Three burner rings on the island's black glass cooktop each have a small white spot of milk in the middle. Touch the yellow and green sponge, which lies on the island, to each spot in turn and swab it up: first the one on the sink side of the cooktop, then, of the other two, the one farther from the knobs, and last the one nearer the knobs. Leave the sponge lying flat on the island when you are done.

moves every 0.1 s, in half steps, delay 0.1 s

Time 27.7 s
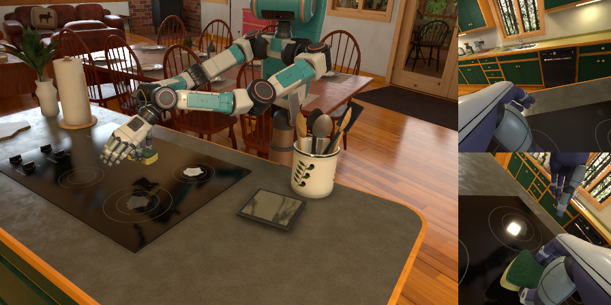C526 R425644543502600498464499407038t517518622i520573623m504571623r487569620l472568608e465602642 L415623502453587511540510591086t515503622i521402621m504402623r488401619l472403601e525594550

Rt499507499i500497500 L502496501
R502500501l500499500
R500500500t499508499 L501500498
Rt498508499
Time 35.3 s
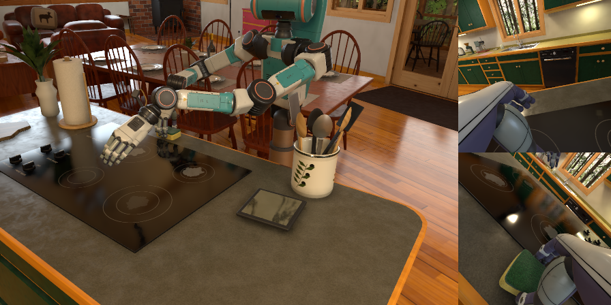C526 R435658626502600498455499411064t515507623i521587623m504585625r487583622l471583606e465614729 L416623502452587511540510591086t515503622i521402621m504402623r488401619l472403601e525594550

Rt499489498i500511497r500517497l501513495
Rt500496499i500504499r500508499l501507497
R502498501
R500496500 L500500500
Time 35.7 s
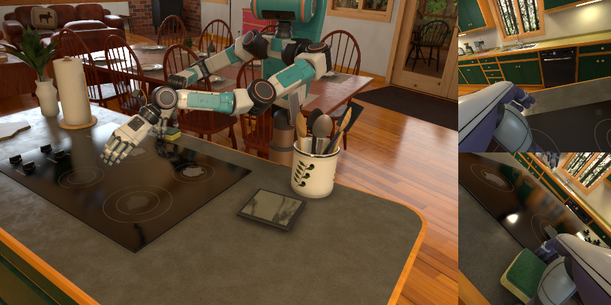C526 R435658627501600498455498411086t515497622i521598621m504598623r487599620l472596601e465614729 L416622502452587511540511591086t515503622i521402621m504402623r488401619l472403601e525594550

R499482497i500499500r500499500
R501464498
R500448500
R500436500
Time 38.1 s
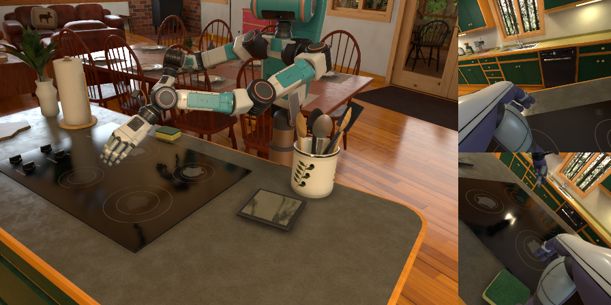C526 R435631626502600498455498411086t515497622i521597621m504598623r487598620l472597601e459605727 L415623502452587511540510591086t515503622i521402621m504402623r488401619l472403601e525594550

hold
hold
hold
hold
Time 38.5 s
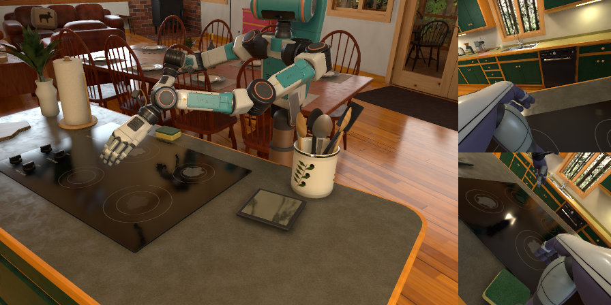C526 R435631626502600498455498411086t515497622i521597621m504598623r487598620l472597601e459605727 L415623502452587511540510591086t515503622i521402621m504402623r488401619l472403601e525594550

hold
hold
hold
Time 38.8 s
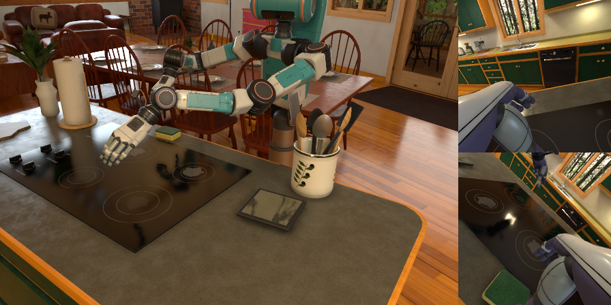C526 R435631626502600498456499410086t515497622i521597621m504598623r487598620l472597601e459605727 L416623502453587511540510591086t515503622i521402621m504402623r488401619l472403601e525594550

L502498501
L499500502
hold
L499498502
L500498500
hold
hold
L503498499
done
